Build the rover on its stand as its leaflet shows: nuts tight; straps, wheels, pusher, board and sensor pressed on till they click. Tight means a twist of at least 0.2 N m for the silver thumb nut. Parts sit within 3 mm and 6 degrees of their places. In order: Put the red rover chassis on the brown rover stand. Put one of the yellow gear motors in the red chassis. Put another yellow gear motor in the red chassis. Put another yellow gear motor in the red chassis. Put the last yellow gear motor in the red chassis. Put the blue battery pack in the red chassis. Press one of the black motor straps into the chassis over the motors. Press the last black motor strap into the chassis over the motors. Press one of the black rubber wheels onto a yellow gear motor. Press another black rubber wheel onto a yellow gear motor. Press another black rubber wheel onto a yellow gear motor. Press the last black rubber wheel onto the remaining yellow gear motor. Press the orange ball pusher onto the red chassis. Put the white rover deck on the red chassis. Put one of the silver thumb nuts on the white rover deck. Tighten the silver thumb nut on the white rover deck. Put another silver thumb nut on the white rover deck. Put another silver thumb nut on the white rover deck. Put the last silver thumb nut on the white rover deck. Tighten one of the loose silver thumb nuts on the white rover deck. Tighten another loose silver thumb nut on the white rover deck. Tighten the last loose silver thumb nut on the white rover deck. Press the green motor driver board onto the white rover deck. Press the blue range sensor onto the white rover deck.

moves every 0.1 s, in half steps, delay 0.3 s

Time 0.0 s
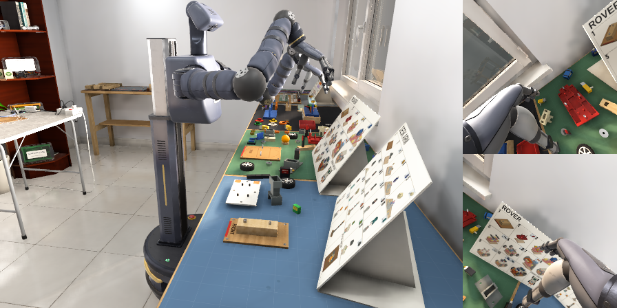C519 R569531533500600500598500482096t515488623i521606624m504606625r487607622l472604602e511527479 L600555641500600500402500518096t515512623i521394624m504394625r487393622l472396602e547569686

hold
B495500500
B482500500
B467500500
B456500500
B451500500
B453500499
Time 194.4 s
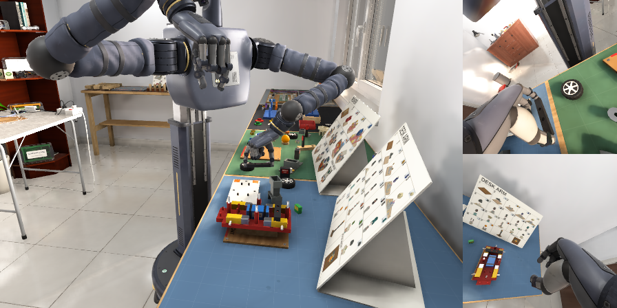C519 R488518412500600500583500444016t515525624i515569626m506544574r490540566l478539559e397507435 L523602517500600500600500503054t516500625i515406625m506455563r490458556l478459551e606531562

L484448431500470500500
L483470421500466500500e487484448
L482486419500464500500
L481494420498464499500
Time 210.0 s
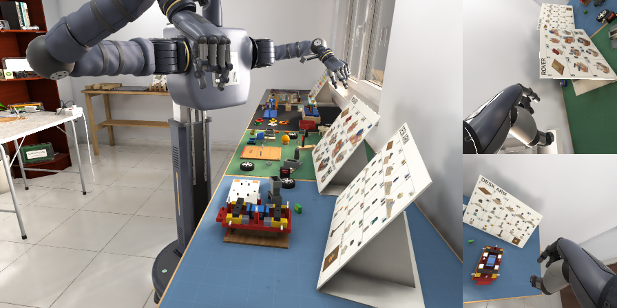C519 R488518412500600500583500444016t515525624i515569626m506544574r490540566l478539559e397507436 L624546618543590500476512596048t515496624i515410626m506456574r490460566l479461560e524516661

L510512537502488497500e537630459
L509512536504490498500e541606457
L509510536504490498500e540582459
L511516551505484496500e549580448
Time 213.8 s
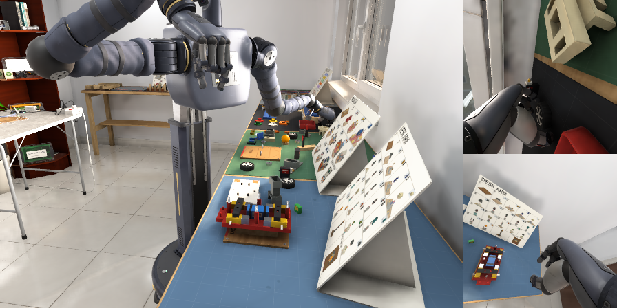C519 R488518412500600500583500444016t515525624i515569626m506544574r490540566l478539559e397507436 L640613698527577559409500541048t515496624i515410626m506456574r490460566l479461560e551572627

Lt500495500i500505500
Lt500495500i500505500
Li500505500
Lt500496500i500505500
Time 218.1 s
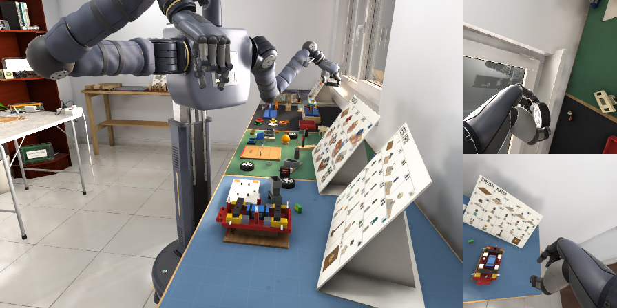C519 R488518412500600500583500444016t515525624i515569626m506544574r490540566l478539559e397507436 L629549666528588539420499560032t513485624i513422625m506455562r490457555l478458551e545558642

L472492396488514512500e479480520
L471494395489512514500e481472523
L471494395489510514500e487466525
L473494394489510514500e499468521
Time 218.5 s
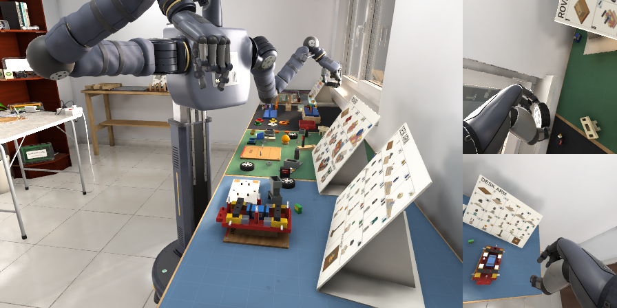C519 R488518412500600500583500444016t515525624i515569626m506544574r490540566l478539559e397507436 L622547643524592530428497569032t513485624i513422625m506455562r490457555l478458551e543558643

L473496394489508514500e505464522
L473496394490506513500e516466517
L472498393492506514500e534474507
L473498394491504515500e548478499
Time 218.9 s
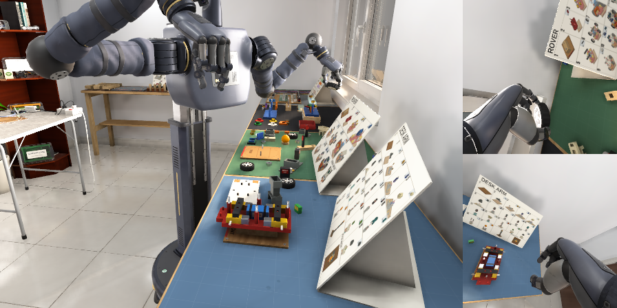C519 R488518412500600500583500444016t515525624i515569626m506544574r490540566l478539559e397507436 L615546620516596522434494575032t513485624i513422625m506455562r490457555l478458551e541551648

L473498394491502515500e553476497
L473498394493500515500e561470495
L473500394493500515500e570464489
L473500394493498515500e574458487
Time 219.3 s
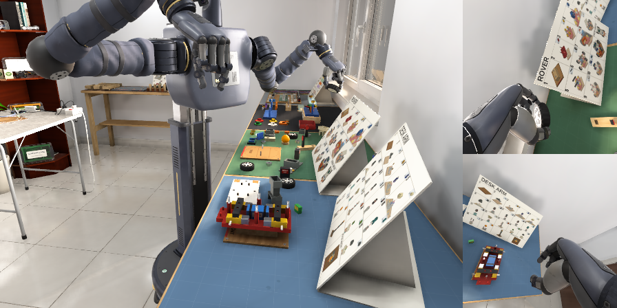C519 R488518412500600500583500444016t515525624i515569626m506544574r490540566l478539559e397507436 L608545594505599515438492578032t513485624i513422625m506455562r490457555l478458551e550543650

L472500396493496515500e574450482
L471500395492496516500e578444475
L471500395492496516500e581438468
L471502398493494515500
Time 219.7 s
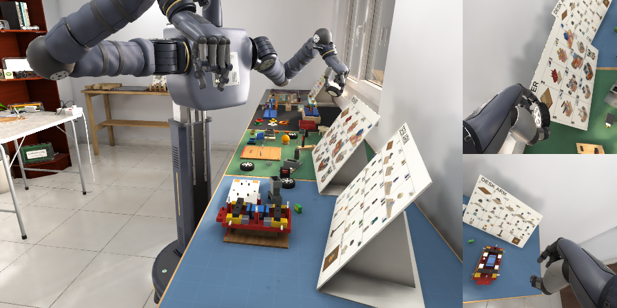C519 R488518412500600500583500444016t515525624i515569626m506544574r490540566l478539559e397507435 L602545573496599512438488578032t513485624i513422625m506455562r490457555l478458551e562537648

L469502397493492515500
L468504396492490516500
L469506397492490516500
L469506397494486517500
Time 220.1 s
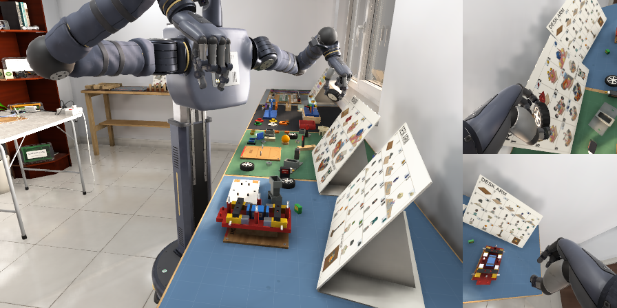C519 R488518412500600500583500444016t515525624i515569626m506544574r490540566l478539559e397507436 L595545551484598508437484576032t513485624i513422625m506455562r490457555l478458551e580522641

L467506397493484519500
L464510398493482519500e547432404
L463512400493480519500e538438399
L462514402492478516500e530450394
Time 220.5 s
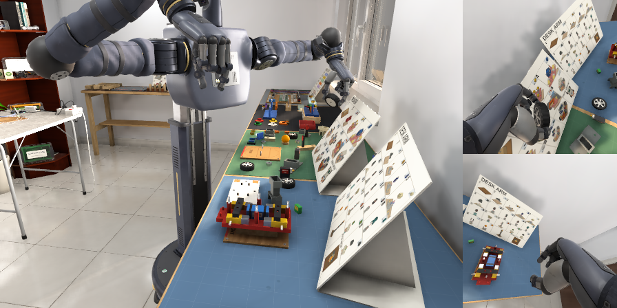C519 R488518412500600500583500444016t515525624i515569626m506544574r490540566l478539559e397507436 L587547528471596502433478571032t512485624i513422625m506455562r490457555l478458551e596504624

L459520402493476519500e524464393
L458524404492474521500t505465490
L457526406492472521500
L456532412494472522500
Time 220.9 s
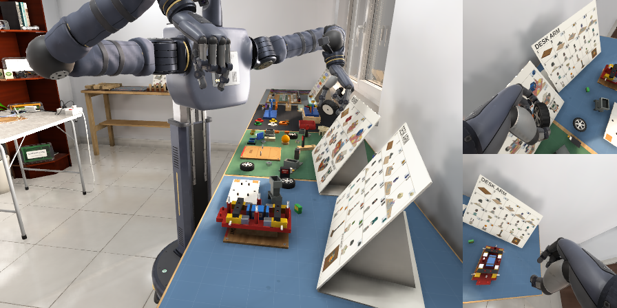C519 R488518412500600500583500444016t515525624i515569626m506544574r490540566l478539559e397507436 L577550503457590492427470561032t512485624i513422625m506455562r490457555l478458551e606489596

L455536416492472521500
L455540421492470521500e498518407
L455542423492470521500e495526412
L455544428490472520500e490534417
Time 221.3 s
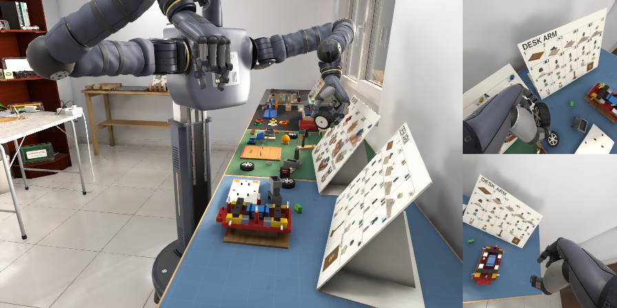C519 R488518412500600500583500444016t515525624i515569626m506544574r490540566l478539559e397507435 L566557483445581479421459547032t514485624i513422625m506455562r490457555l478458551e608490573

L456544433491474518500
L463536445492478516500
L472528457493482512500
L486516477494490506500
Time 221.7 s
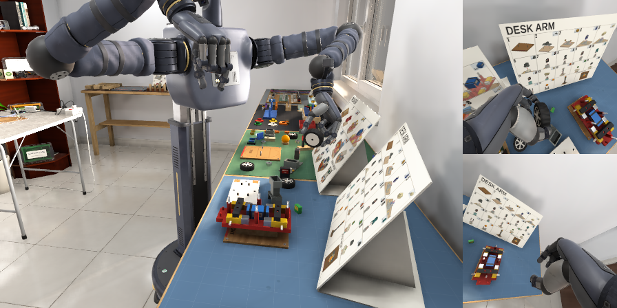C519 R488518412500600500583500444016t515525624i515569626m506544574r490540566l478539559e397507436 L557565468440572465420450534032t514485624i513422625m506455562r490457555l478458551e607494559

hold
Lt502465490i506534491
hold
hold
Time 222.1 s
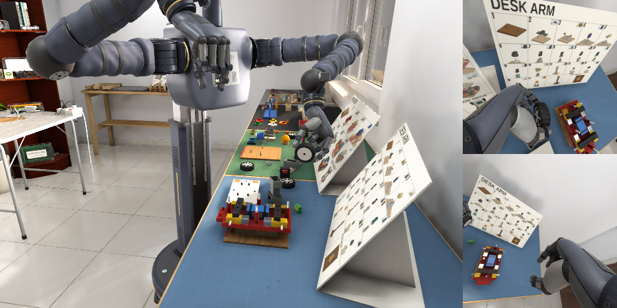C519 R488518412500600500583500444016t515525624i515569626m506544574r490540566l478539559e397507436 L550571459439565454421444526032t514485624i513422625m506455562r490457555l478458551e604502549

Le505524508
Le507554511
L500500500t506466491i502535490e507566516
Le502568513
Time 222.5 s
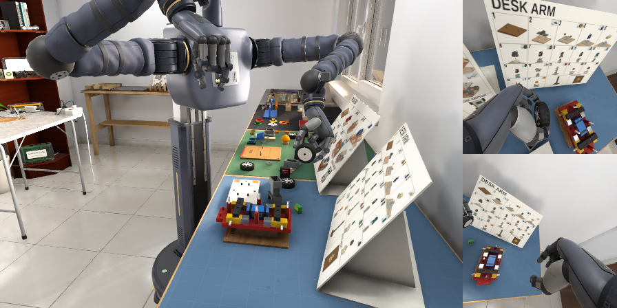C519 R488518412500600500583500444016t515525624i515569626m506544574r490540566l478539559e397507436 L551571459439565454421444526031t512484624i517421626m506455562r490457555l478458551e605502549

Le499568513
Le498564515
Lt506465490e493566512
Le489564510
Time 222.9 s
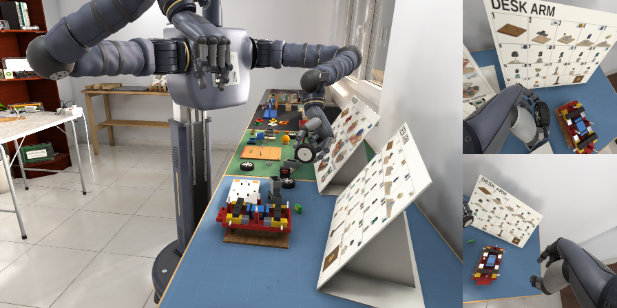C519 R488518412500600500583500444016t515525624i515569626m506544574r490540566l478539559e397507436 L551571459439565454421444526031t512484624i517421626m506455562r490457555l478458551e606515552

L500500500
hold
hold
L498502499499498502500t506465490
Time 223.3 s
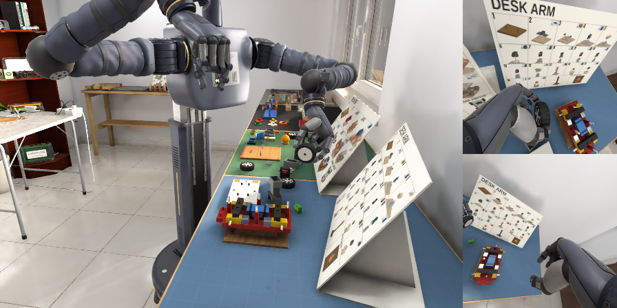C519 R488518412500600500583500444016t515525624i515569626m506544574r490540566l478539559e397507436 L551571459439565454421444526031t514484624i517421626m506455562r490457555l478458551e604530554

L487516490499494506500
L474532477495488511500
L463550465493482515500
L455562458491480518500
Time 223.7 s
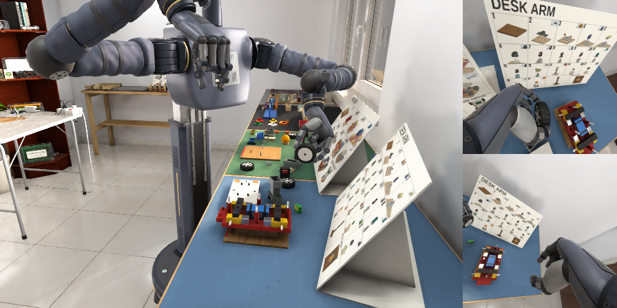C519 R488518412500600500583500444016t515525624i515569626m506544574r490540566l478539559e397507436 L550571458439564453421444525031t515485624i517421625m506455562r490457555l478458551e603531554

L452566456490478520500
L453568462490480517500e450580481
L463568473492484514500e444590499
L475568483494488510500e443586512
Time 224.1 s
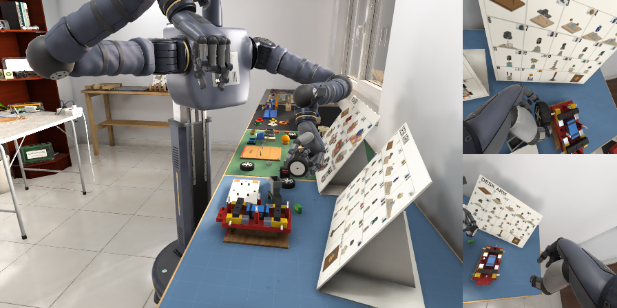C519 R488518412500600500583500444016t515525624i515569626m506544574r490540566l478539559e397507436 L543581451439556444425437519031t516485624i516421625m506455562r490457555l478458551e598540549

L487558490e458558514
L495546497e476530509
L500524500499498502500e491512504
L500508500
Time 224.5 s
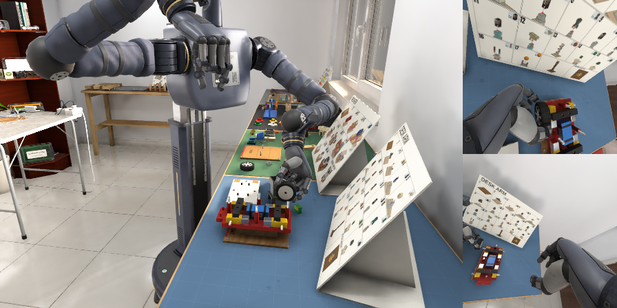C519 R488518412500600500583500444016t515525624i515569626m506544574r490540566l478539559e398507435 L535595444441545434430430514031t516485624i516421625m506455562r490457555l478458551e587558548

hold
hold
hold
hold
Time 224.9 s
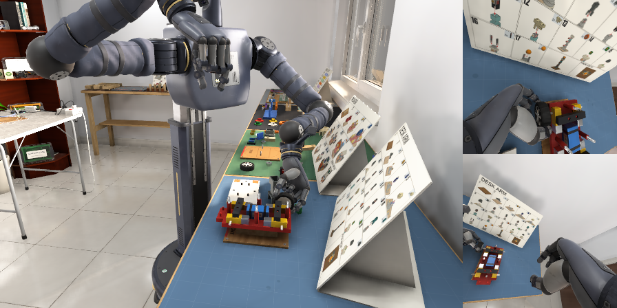C519 R488518412500600500583500444016t515525624i515569626m506544574r490540566l478539559e397507436 L534602443441544432431429514031t516485624i516421625m506455562r490457555l478458551e584562549

hold
L498498499504502498500
L498498496507502497500
L497500493508502498500
L497500489
L498500487503500499500
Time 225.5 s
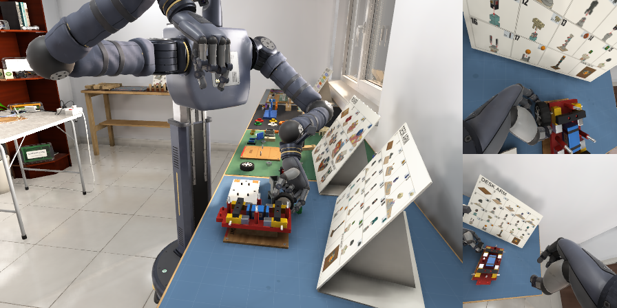C519 R488518412500600500583500444016t515525624i515569626m506544574r490540566l478539559e397507436 L534601443441547434430430513031t516485624i516421625m506455562r490457555l478458551e583562547

L498500487
L498500487
L497500489
hold
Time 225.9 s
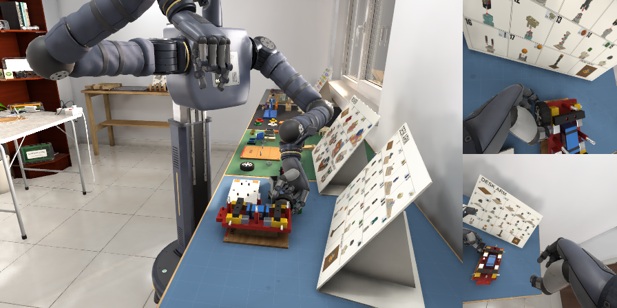C519 R488518412500600500583500444016t515525624i515569626m506544574r490540566l478539559e397507436 L533602441441549436430430511031t516485624i516421625m506455562r490457555l478458551e583561545

hold
L500498500
L500498504
L500498507
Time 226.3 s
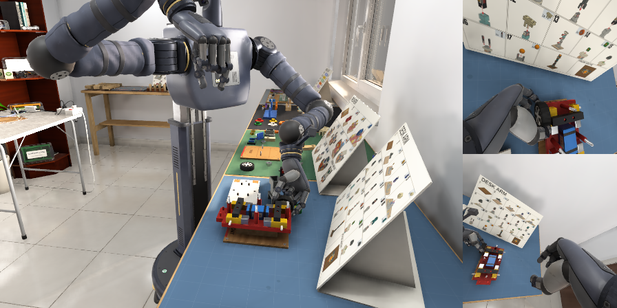C519 R488518412500600500583500444016t515525624i515569626m506544574r490540566l478539559e397507436 L533602440441549436430430511031t516484624i516421625m506455562r490457555l478458551e582561543

L503498511
L502498508
hold
hold
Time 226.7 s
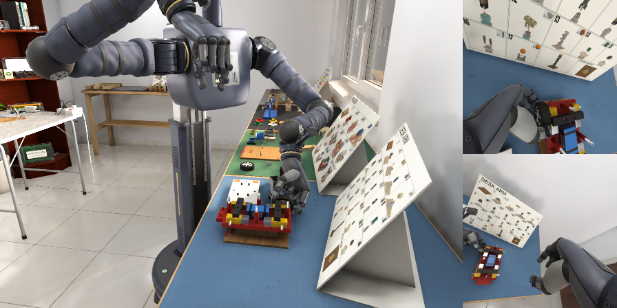C519 R488518412500600500583500444016t515525624i515569626m506544574r490540566l478539559e397507436 L533602440441549436430430511031t517485624i516421626m506455562r490457555l478458551e582561544

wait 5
R500498504
hold
hold
hold
Lt501482497i501518497
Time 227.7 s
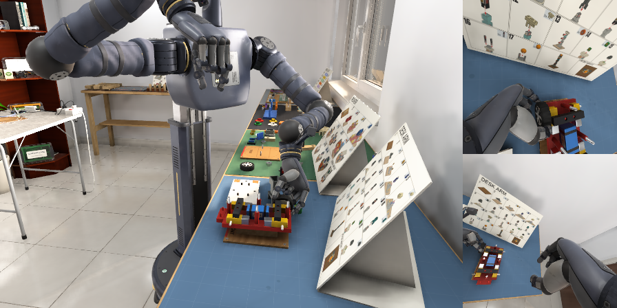C519 R488518412500600500583500444016t515525624i515569626m506544574r490540566l478539559e397507436 L533602441441549436430430511031t517485624i517421626m506455562r490457555l478458551e582561544

Lt500499500i500500501
Lt500501500i500499500
Lt500503500i500498500
Lt500503500i500498500
Lt500509500i500493500m500501503r500501502l500501501
Lt499513500i499486499m500501507r500504503l501502505
Lt498510500i499490499m500502507r500501505l500501503
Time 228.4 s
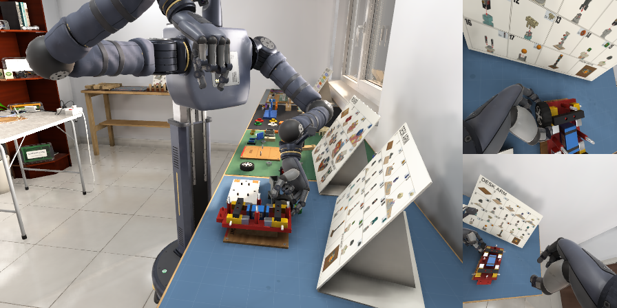C519 R488518412500600500583500444016t515525624i515569626m506544574r490540566l478539559e397507436 L533601441441549436430430511036t517488624i517418626m506455562r490457555l478458551e582561545

Li499496500m500501507r500501504l501501506
Lt499501500i499501500m500500505r500500506
R502498501
Lm500499502r500500504
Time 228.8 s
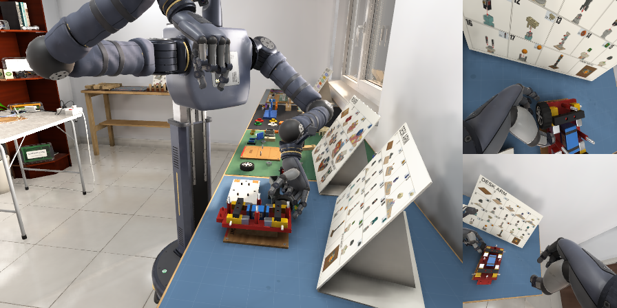C519 R488518412500600500583500444016t515525624i515569626m506544574r490540566l478539559e397507436 L533601441441549436430430511053t515500624i516406625m506457570r490459560l478460555e583561545

L502498508l500501501
L503496518
L502484520
L502464515e516484505
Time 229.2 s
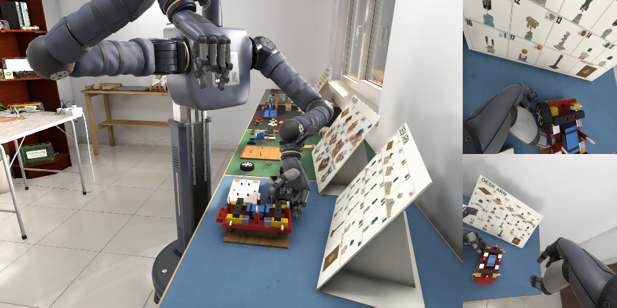C519 R488518412500600500583500444016t515525624i515569626m506544574r490540566l478539559e398507435 L534601441441549436430430511053t515500624i515407625m506456574r490460565l479460559e583561545

L502448508e518476497
L501442503e517476492
L499444502
R500500500 L499452502
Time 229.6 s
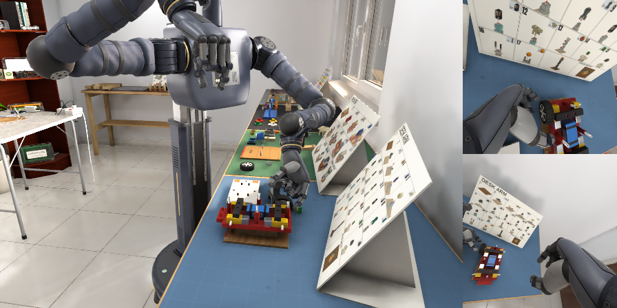C519 R488518412500600500583500444016t515525624i515569626m506544574r490540566l478539559e397507435 L534594445441549436430430511053t515500624i515407625m506456574r490460566l478461559e586558547

L500468500
L500486500
hold
hold
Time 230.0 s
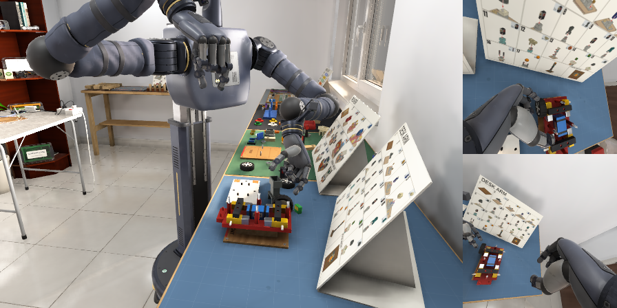C519 R488518412500600500583500444016t515525624i515569626m506544574r490540566l478539559e398507435 L534584445441549436430430511053t515500624i515407625m506456574r490460566l478461559e588555545

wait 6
R498500499
hold
hold
hold
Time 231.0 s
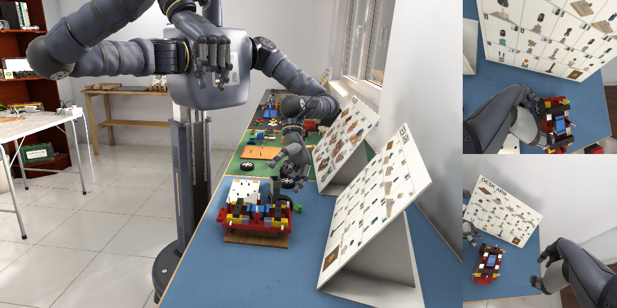C519 R488518412500600500583500444016t515525624i515569626m506544574r490540566l478539559e398507435 L534584445441549436430430511053t515500624i515407625m506456574r490460566l478461559e588555545

L500484500
L500466500
L500450500e510474487
L499442502
R500500500 L499448502
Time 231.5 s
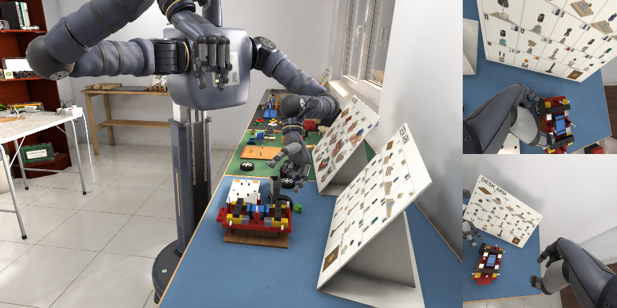C519 R488518412500600500583500444016t515525624i515569626m506544574r490540566l478539559e397507436 L534583445441549436430430511053t515500624i515407625m506456574r490460566l478461559e588554545

L500462500
L500480500
L500494500
hold
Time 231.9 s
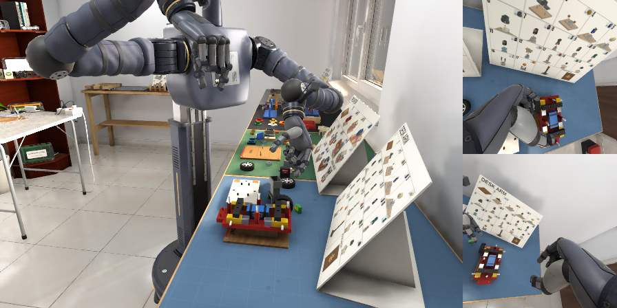C519 R488518412500600500583500444016t515525624i515569626m506544574r490540566l478539559e397507436 L534572446441549436430430511053t515500624i515407625m506456574r490460566l478461559e590549542

hold
hold
L496500502500506496500
L485498512503516483500e507478488
L474498527505530468500e513458480
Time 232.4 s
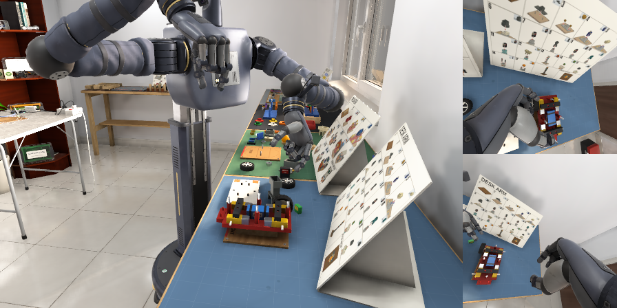C519 R488518412500600500583500444016t515525624i515569626m506544574r490540566l478539559e397507436 L534569445441549436430430511053t515500624i515407625m506456574r490460566l478461559e590548541

L470502541510542452500e514444473
L476506554515552441500e514428469
L491512565519558432500e513416468
L510514572523560428500e509408470
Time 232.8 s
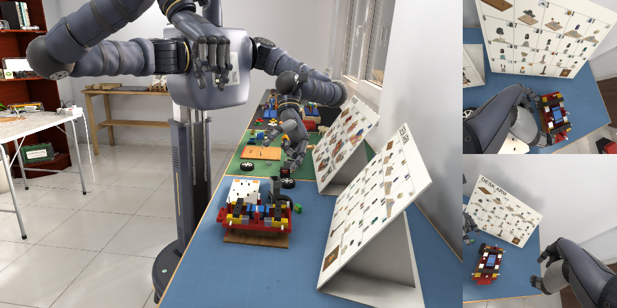C519 R488518412500600500583500444016t515525624i515569626m506544574r490540566l478539559e397507436 L530569450441561447421442522053t515500624i515407625m506456574r490460566l478461559e592543539

L529512572526554427500e506410475
L539508566526546434500e503420483
L541504556524536446500e500430488
L534500540519524462500e498448492
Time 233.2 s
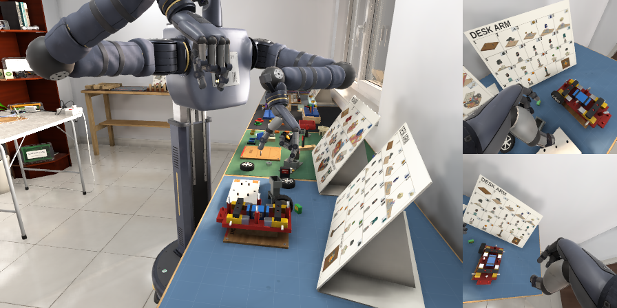C519 R488518412500600500583500444016t515525624i515569626m506544574r490540566l478539559e397507436 L531573466466592480417480552053t515500624i515407625m506456574r490460566l478461559e594526532

L520500521511512478500
L507500507
hold
hold
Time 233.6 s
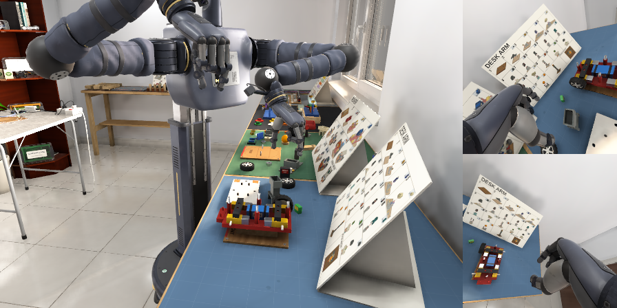C519 R488518412500600500583500444016t515525624i515569626m506544574r490540566l478539559e397507436 L540574477498600499428500569053t515500624i515407625m506456574r490460566l478461559e595511530

B500500501
B500500508
B500500520
R503500502 L502500501 B500500534
B500500545
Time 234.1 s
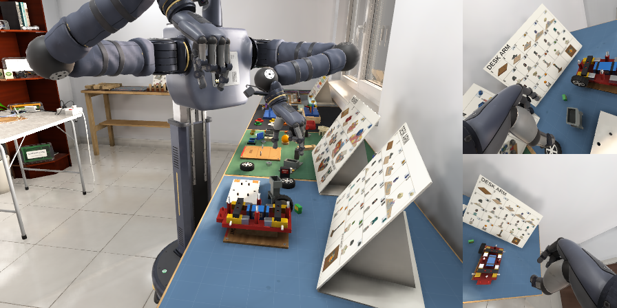C519 R488518412500600500583500444016t515525624i515569626m506544574r490540566l478539559e398507435 L541574477500600500428500569053t515500624i515407625m506456574r490460566l478461559e595510530

R506500501499500502500 L503500502 B500500555
L503500502 B500500563
B500500569
B500500573
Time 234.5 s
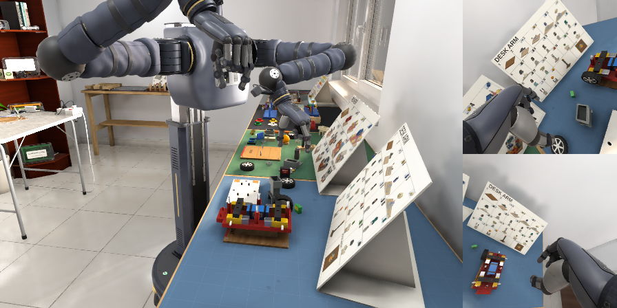C519 R501518414500600500588500452016t515525624i515569626m506544574r490540566l478539559e409507429 L548574484500600500422500563053t515500624i515407625m506456574r490460566l478461559e596510541

R501498503 B500500575
B500500576
B500500574
B500500569
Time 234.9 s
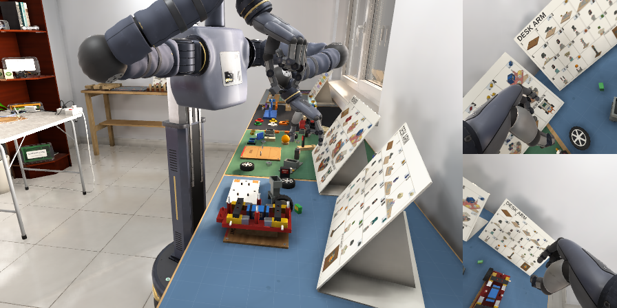C519 R534518424500600500596500474016t515525624i515569626m506544574r490540566l478539559e445507416 L563574503500600500410500543053t515500624i515407625m506456574r490460566l478461559e596510574

B500500563
R498500499 B500500555
B500500545
R497500498 B500500533
